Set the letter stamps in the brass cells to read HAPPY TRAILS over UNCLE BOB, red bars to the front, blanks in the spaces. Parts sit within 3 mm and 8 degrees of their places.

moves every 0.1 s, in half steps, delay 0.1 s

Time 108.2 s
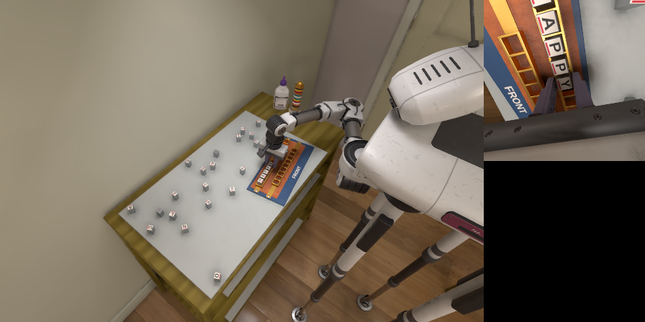C549 R534730443500600500412500548033e615682481

R500498500
R500484500
R497470500
R486464503
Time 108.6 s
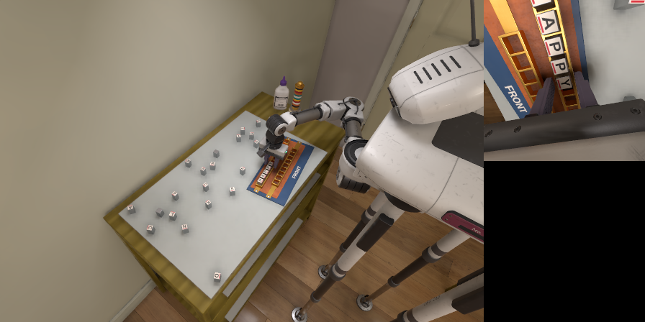C549 R534728443500600500412500548033e615681481

R469468510
R444478517
R423486522
R404492528500502500500e415482504
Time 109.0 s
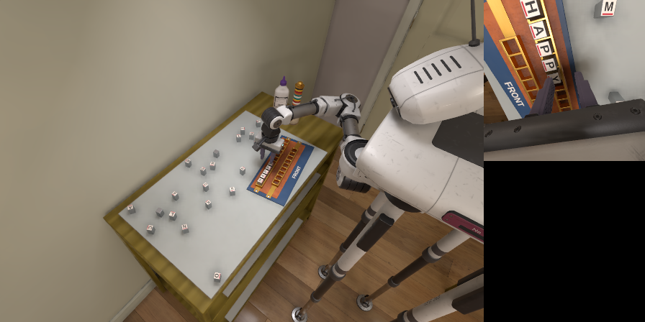C549 R528722445500600500412500548033e609678482

R390496532
R385498533501502501500
R384500535501502501500e400490487
R383502534501502501500e400490482
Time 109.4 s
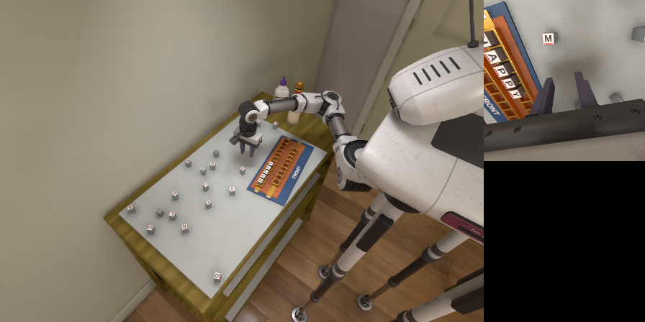C549 R502721453501600499413501549033e583675481

R385504533501502501500e404496477
R401512529501502501500e421502477
R420516525e434506477
R446516518e455508484
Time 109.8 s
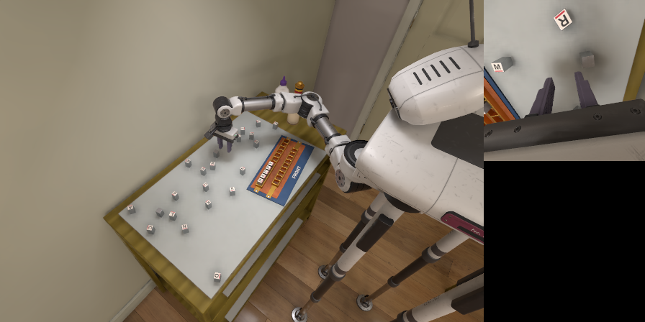C549 R481722459501600499413501550033e568675477

R466514510e474508490
R485510505e493504496
hold
hold
